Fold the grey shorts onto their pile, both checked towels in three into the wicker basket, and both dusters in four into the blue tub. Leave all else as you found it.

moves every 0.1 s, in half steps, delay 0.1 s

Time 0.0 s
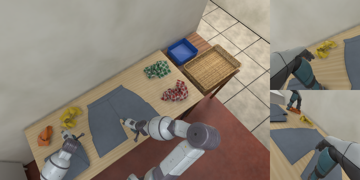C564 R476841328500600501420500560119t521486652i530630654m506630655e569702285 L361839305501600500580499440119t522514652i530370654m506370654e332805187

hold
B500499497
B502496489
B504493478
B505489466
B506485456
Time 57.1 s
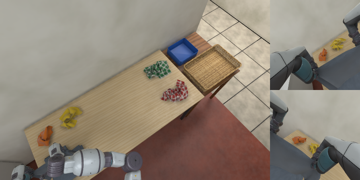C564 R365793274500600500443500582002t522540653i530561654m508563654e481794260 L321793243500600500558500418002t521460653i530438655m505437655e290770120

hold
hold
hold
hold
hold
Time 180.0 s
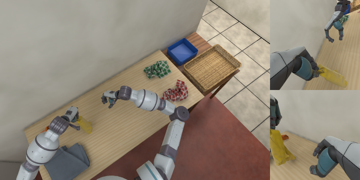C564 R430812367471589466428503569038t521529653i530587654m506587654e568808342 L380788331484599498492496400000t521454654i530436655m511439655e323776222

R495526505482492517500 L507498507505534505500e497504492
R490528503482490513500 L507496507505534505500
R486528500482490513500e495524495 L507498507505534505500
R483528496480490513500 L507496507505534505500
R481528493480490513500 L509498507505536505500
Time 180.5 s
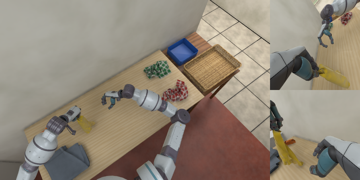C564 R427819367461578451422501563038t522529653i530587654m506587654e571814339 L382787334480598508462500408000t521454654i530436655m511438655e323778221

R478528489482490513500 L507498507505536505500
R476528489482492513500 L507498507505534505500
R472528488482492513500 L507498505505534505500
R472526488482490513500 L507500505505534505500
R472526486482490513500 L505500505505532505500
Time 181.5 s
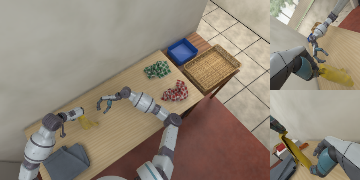C564 R415830361457551425413500550038t522529653i530587654m506587654e559833336 L385786337480594528419501442000t521454654i530437655m511438655e324784223

hold
hold
hold
hold
hold
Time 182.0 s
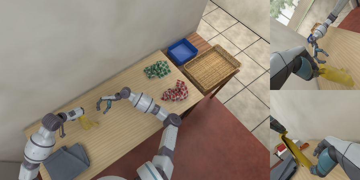C564 R415830361457550425413500550038t522529653i530587654m506587654e558834336 L386786337481594528418501442000t521454654i530437655m511438655e324784223

hold
hold
hold
hold
hold
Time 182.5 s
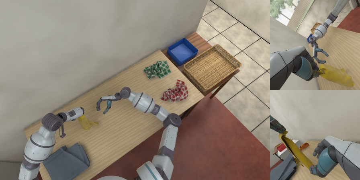C564 R415830361457550425413500550038t522529653i530587654m506587654e558834336 L386786337481594528418501442000t521454654i530437655m511438655e324784223

hold
hold
hold
hold
hold
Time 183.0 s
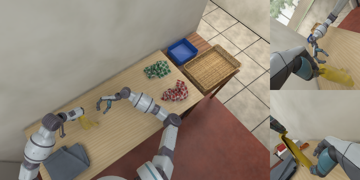C564 R415830361457550425413500550038t522529653i530587654m506587654e558834336 L386786337481594528418501442000t521454654i530437655m511438655e324784223

hold
hold
R503502495498502500500
R506506489498506502500
R511510480496512503500
R514512476496516503500e550496480
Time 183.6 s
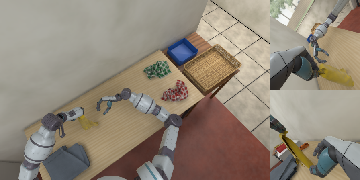C564 R415831359454549426415499553038t522529653i530587654m506587654e560834335 L385786337481594528418501442000t521454654i530437655m511438655e324784223

R514512472497518505500e553494478
R512514470495518505500e553496476
R509516468495518505500
R507514469495520505500
R505514469495520507500
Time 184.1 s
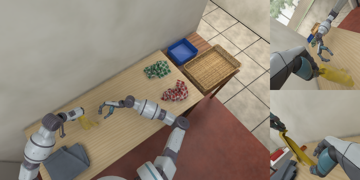C564 R418835352441545433425499566038t522529653i530587654m506587654e573833329 L386786337481594528418501442000t521454654i530437655m511438655e324784223

R503514469495518507500
R501514469495518505500
R497514470495520505500
R496514472495520505500
R494516471495518505500
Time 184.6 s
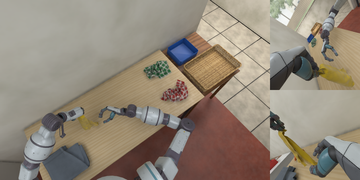C564 R417838344427538443438498579038t522529653i530587654m506587654e583830324 L386786337481594528418501442000t521454654i530437655m511438655e324784223

R492512473497518505500
R488512475495518505500
R487512478495520505500
R485514480495520507500
R483514480497520507500
